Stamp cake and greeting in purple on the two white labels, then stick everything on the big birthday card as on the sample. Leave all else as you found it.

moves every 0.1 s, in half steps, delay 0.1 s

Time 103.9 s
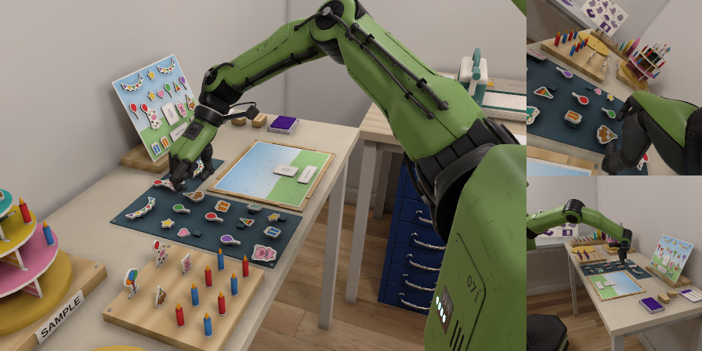C530 R462621446492600500442495419027t516518607i516575608m506544574r490540566e533540440

R504512496
R507522495
R504524496502500500500
R502522498504502500500
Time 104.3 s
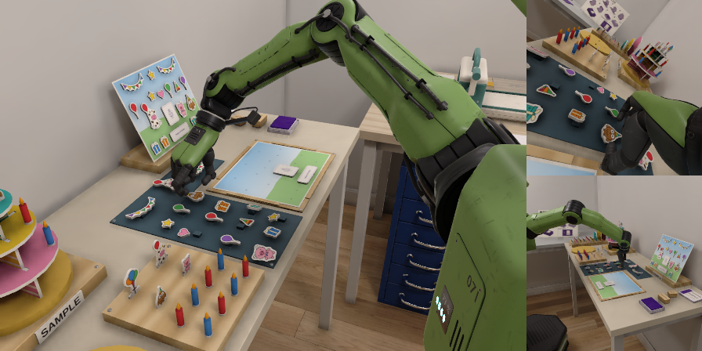C530 R463625445492600500441495419027t516518607i516575608m506544574r490540566e534541440

R500516498504502500500
R500510498
R500504500
R500502500502500500500
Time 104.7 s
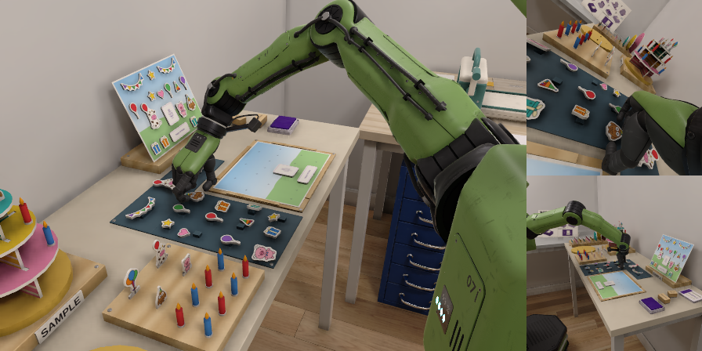C530 R463628445491600502441496420027t516518607i516575608m506544574r490540566e534542440

hold
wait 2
Rt501505499i501495500
hold
Ri501495500
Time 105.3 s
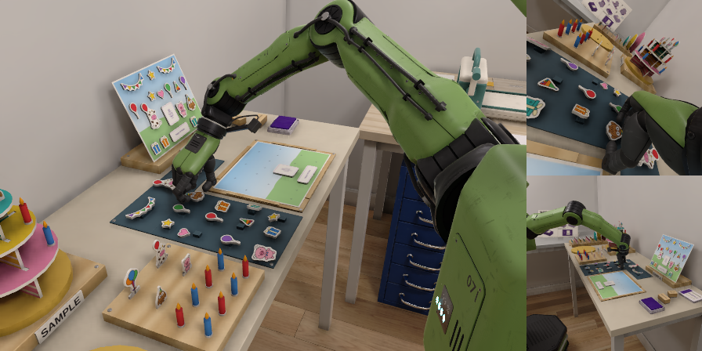C530 R463628445491600502441497419023t517521607i517573608m506544574r490540566e534542440

Ri500495500
Ri500495500
Rt500502500i500495500
Rt500503500i501495500
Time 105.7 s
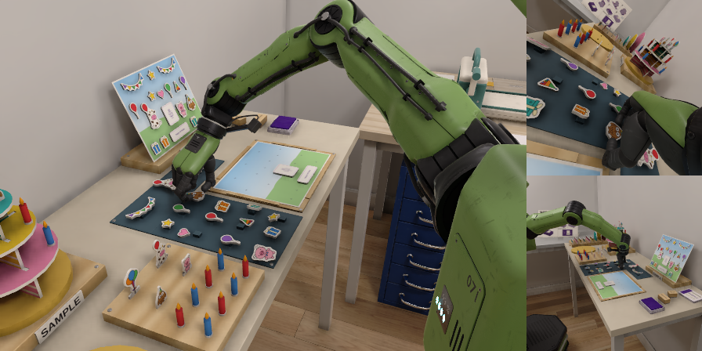C530 R463628445491600502441497419017t517523606i517567608m506544574r490540566e534542440

Rt500501500i501498499
R500502500t500503499i501496498m500500498r500500498
Rm500500497r500500497
Rt500504498i501494498m500500497r500500497
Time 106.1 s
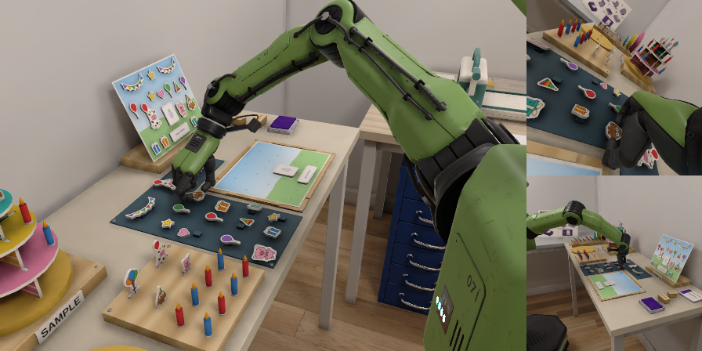C530 R463628445491600503441497419017t517524607i518567608m506544573r490540565e533542440

Rm500500497r500500497
hold
Ri500494498m500500497r500500497
hold
R500496498m500500497r500501497
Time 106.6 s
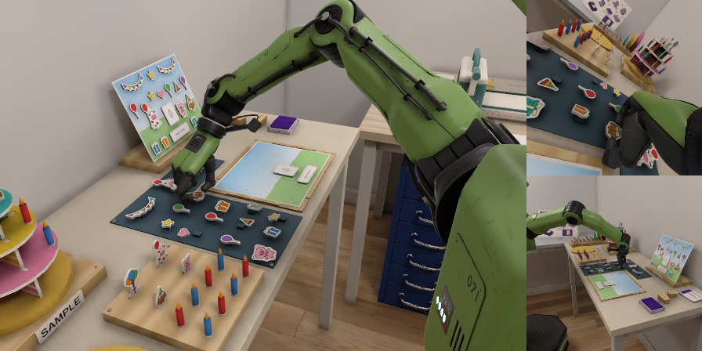C530 R463628445491600503441497419016t518524607i518567608m506544569r490540561e533542440

R500488500498498500500
R500478502496498500500m500500497
R500472502494498499500m500501498r500501499
R508472517492498499500
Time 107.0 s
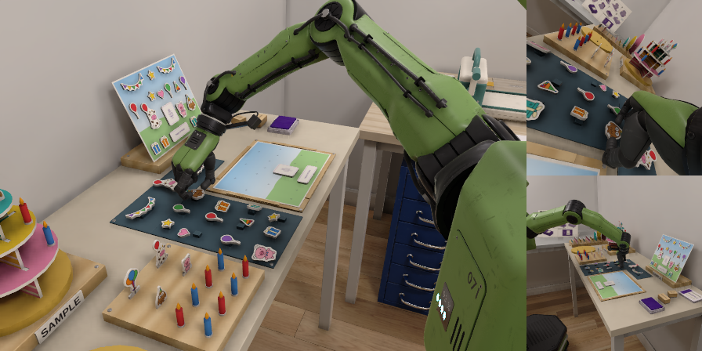C530 R463625445491600501442496419016t518525607i517567609m506544566r490541558e534541440

R523478543492498497500
R541486567490500497500
R554492578492502497500
R563494582494504497500
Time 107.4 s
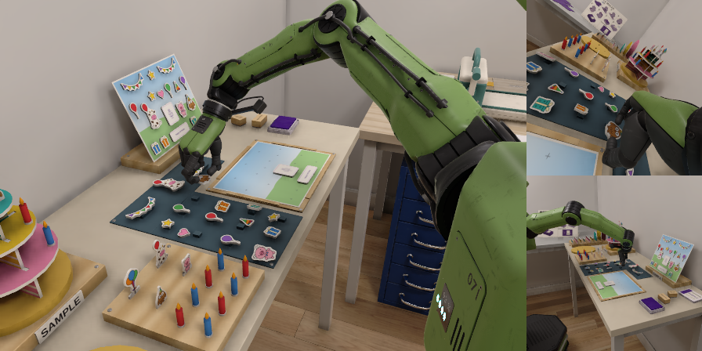C530 R468620453493600496442492419016t518525607i517567609m506545564r490542557e536543442

R568494578496504498500
R572496574498504498500
R576500573498506498500
R577500569498506498500
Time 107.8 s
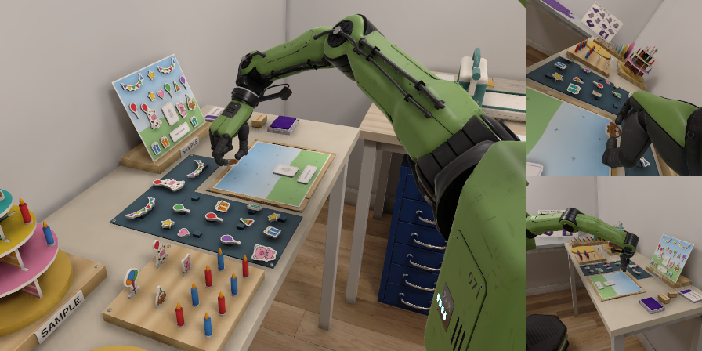C530 R482619469493599492440490421016t518525607i517567609m506545564r490542557e541550445

R581502563500506498500
R584502560502506498500
R586504556504508498500
R587506552504508498500
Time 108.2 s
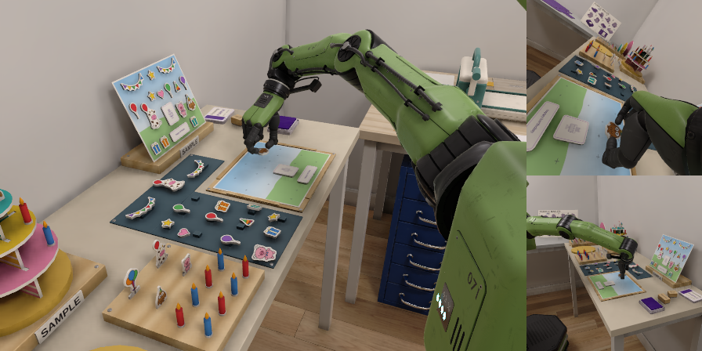C530 R499620483494599492436490424016t518525607i517567609m506545564r490542557e547557447

R587510546504508500500
R578510537506506501500
R563510527504506498500
R538506516502504498500
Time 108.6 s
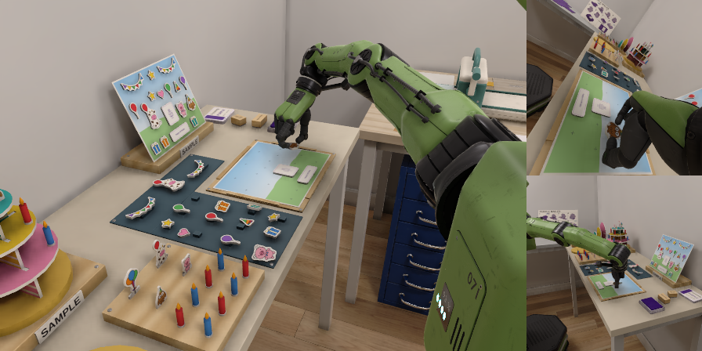C530 R518622493493600496431492428016t518525607i517567609m506545564r490542557e553563448

R515502506t498503499
R504500500
hold
hold
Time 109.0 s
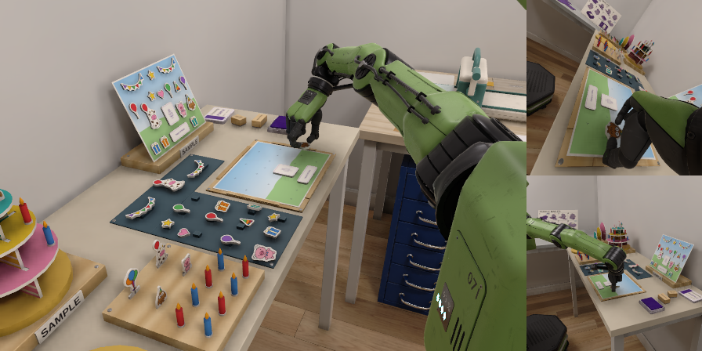C530 R523622495493600497430493429016t517525607i517567609m506545564r490542557e555564449

R498510500502496498500
R498520500504494498500
R498522500504496498500
R500520500
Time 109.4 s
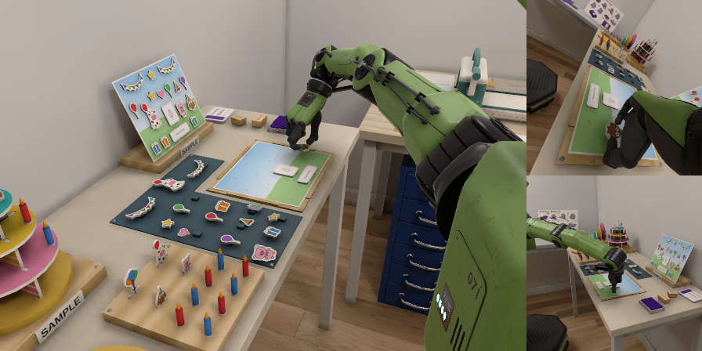C530 R523624495494600499432495427016t517525607i517567609m506545564r490542557e555565449

R502516500502500500500
R500512500
R500506500
R500502500
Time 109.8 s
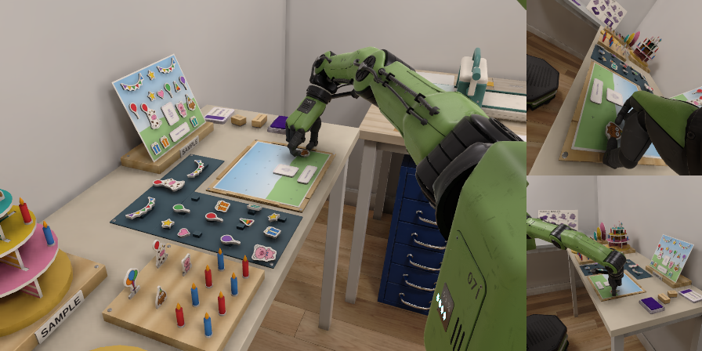C530 R523628495494600501432496427016t517525607i517567609m506545564r490542557e556565449

R500502500
hold
R500502500
hold
